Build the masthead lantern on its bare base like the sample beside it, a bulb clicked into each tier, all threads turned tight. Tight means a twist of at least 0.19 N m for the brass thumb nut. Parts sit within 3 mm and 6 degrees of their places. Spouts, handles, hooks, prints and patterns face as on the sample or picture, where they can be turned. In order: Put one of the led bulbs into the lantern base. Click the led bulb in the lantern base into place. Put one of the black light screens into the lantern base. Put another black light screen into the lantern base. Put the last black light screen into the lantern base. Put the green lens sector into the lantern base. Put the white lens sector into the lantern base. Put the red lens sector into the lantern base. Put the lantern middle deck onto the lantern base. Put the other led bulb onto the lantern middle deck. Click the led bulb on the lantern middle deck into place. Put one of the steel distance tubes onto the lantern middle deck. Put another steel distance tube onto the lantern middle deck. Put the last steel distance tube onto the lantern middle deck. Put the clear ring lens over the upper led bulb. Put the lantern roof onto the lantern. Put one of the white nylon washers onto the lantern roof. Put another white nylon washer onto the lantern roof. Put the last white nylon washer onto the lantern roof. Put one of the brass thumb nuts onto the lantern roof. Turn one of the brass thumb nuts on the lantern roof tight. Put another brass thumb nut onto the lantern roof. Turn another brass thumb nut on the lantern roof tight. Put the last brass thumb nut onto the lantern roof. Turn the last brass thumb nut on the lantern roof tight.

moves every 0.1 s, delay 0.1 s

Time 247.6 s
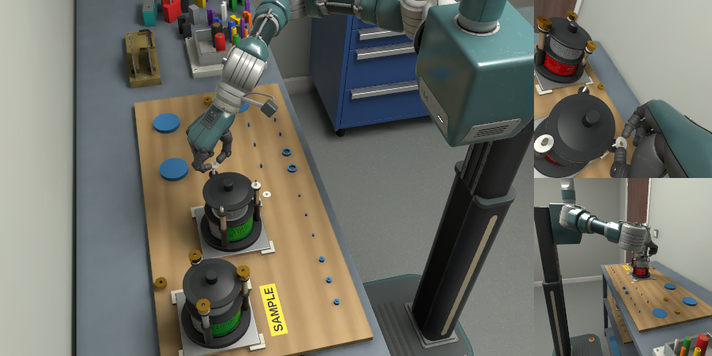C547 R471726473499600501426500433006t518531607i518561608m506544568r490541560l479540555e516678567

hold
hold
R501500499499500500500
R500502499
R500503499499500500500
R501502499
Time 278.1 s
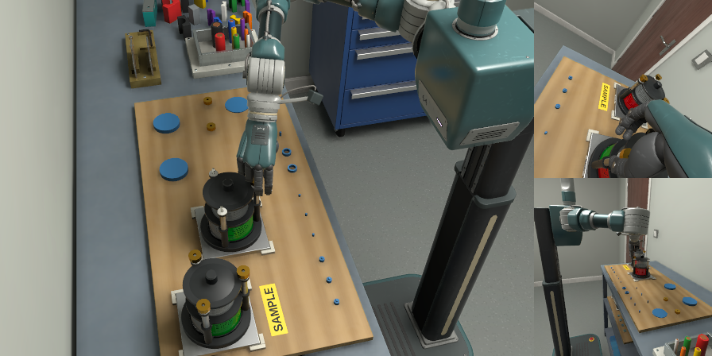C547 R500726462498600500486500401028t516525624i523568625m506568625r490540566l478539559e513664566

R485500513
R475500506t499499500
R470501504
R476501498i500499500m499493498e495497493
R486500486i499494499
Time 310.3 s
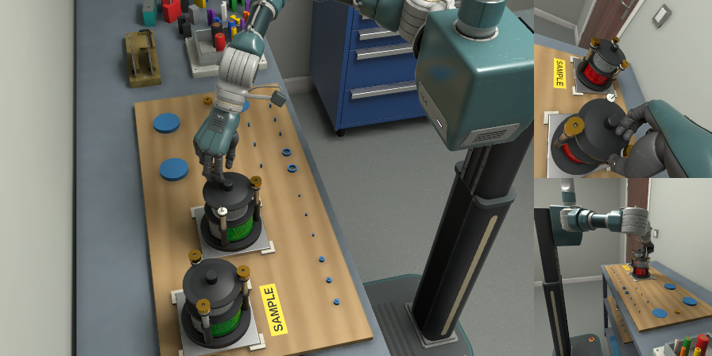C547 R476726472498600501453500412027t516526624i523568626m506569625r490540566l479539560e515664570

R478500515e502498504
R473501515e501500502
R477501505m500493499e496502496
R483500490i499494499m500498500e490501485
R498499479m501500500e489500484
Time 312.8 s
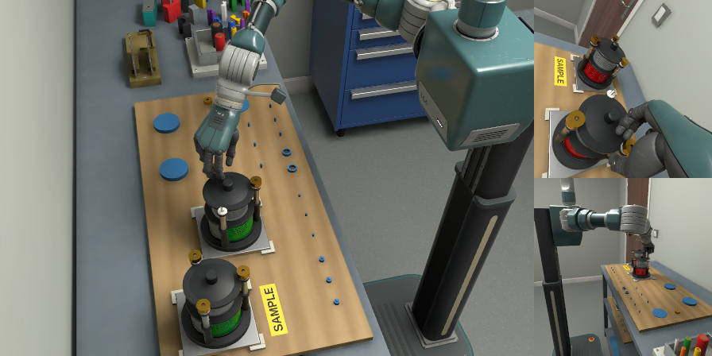C547 R475726473498600500454499411030t516526624i524569625m507573626r490540566l479539560e515662570

R473501515
R477500505m499493499
R484500490i499494499m500498500
R498499479
R514499480i500499500m500501500
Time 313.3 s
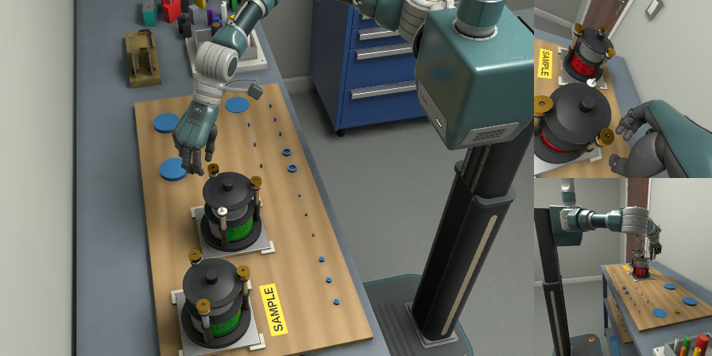C547 R465726473499600501453500412028t515525624i524568625m506567625r490540566l479539560e513663566

R524499484
R528499486t503501500e499495498
R524499491t508505500
R514499501t506507499
R505501507t501502499
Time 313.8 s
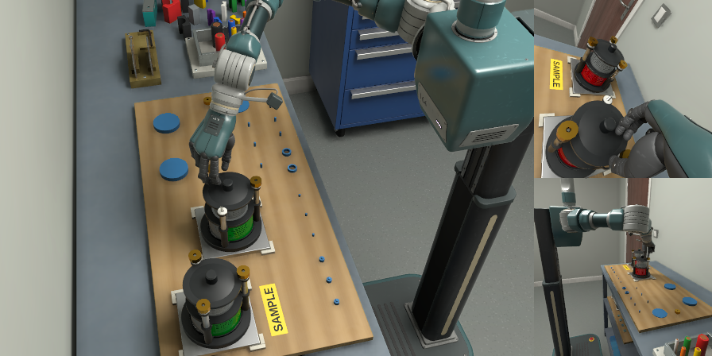C547 R475726468498600501453500412028t516525624i524568625m506568625r490540566l479539560e513662566

R502501505t499500500
hold
hold
R502499500
R506499504
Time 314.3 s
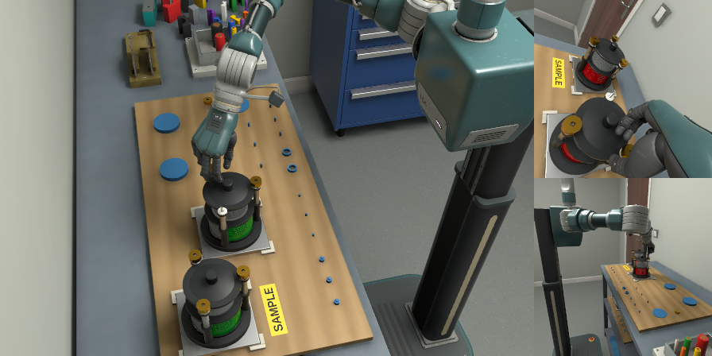C547 R475726470498600501453500412028t515525624i524568625m506568625r490540566l479539560e514662567

R507499509
R497500512
R484500512
R475501514
R474501513m499492498
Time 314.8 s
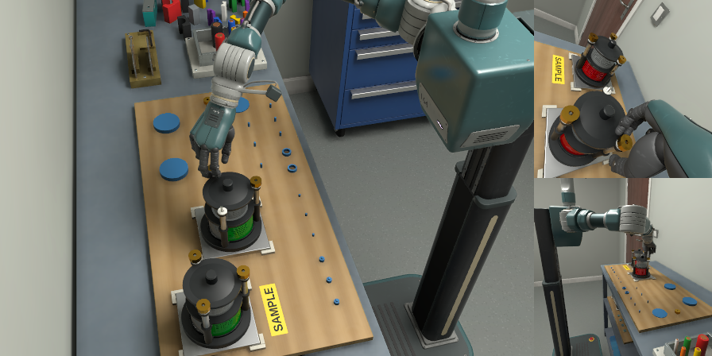C547 R472726474498600500454499411031t515525624i524569625m507574626r490540566l479539560e515662570

R479500500
R488500485i499494499m500499500
R504499479
R518499481i500500501m500501501e496496494
R526499485i500501500e498496497
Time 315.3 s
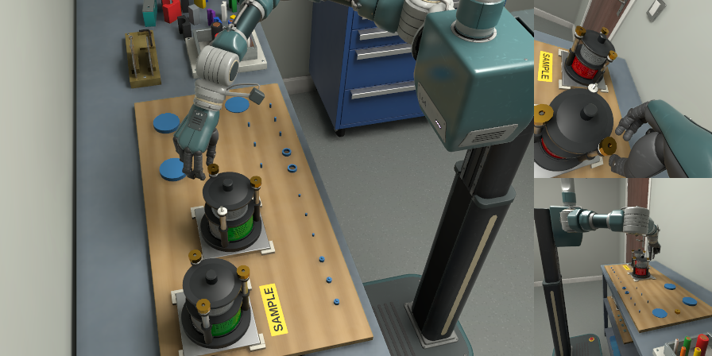C547 R466726471498600501453500412028t513524624i524568625m506567625r490540566l479539560e513663566

R528499488e500497500
R524500499t507507500
R514500514
R498499520t501501500
R484500517t499500500
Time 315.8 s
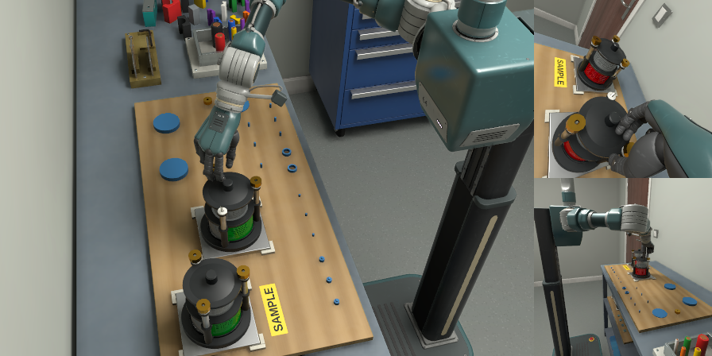C547 R476726472498600500453499412029t516526625i524569625m506571626r490540566l479539560e515662570

R476501514m500497499
R475501512m499493498
R479501500i499496500m500495498
R487500485i499494500m500499500
R504499479i500498500e491496486
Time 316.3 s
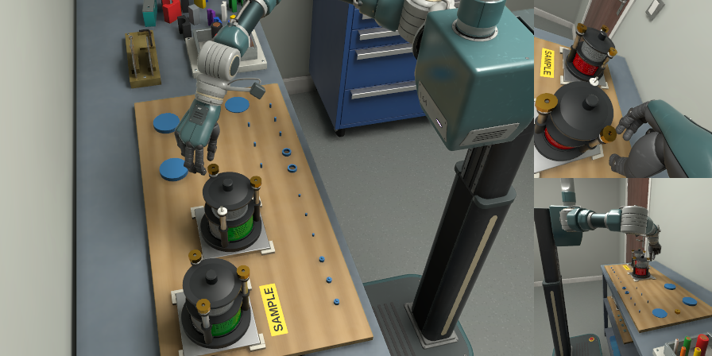C547 R465726474498600500453500412027t515526625i524568626m506567625r490540566l479539560e513663567

R519499482m500501500
R526499486
R528499488t506502500i500501500
R524499499t508506499
R514500513t503503499
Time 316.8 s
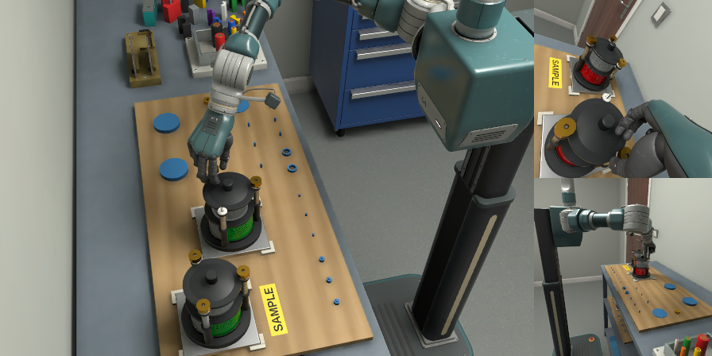C547 R475726468498600501453500412028t515525625i524568625m506568625r490540566l479539560e513661566

R498500519t500501500
R484500517
R476500514
R475501512m499493499e500499500
R479501500i499496499m499495499
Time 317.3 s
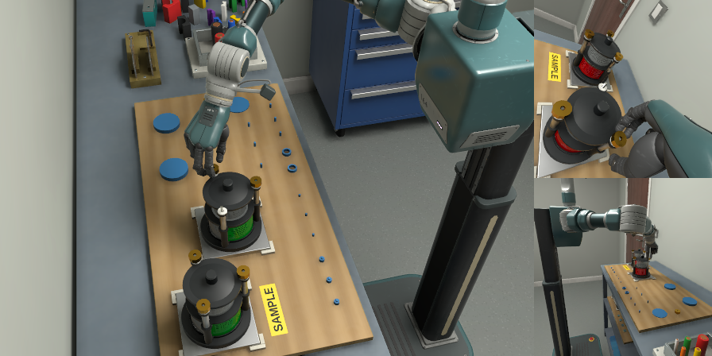C547 R468726476498600500453500412030t516526625i525573626m506569625r490540566l479539560e515662570

R487500485i499494499m500499500
R504499479
R519499482i499500500
R526499486i500501500m500501500
R528499488
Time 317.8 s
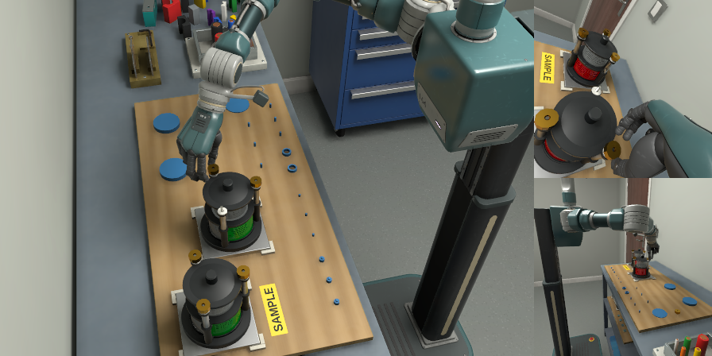C547 R470727470498600501453500412033t510520625i523568625m506568625r490540566l479539560e512661565

R524499498t507506499
R515500513
R498500520t500501500e510498515
R484500517t499499500
R476500514
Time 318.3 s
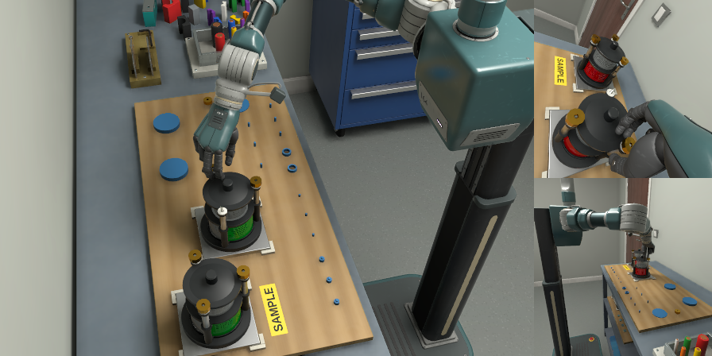C547 R474726474498600500453499411031t516526624i524569625m507575627r490540566l479539560e515661570

R475502512m499492498
R479501500i499496500
R487500485i499494499m500499500
R504499479
R519499482i499500500
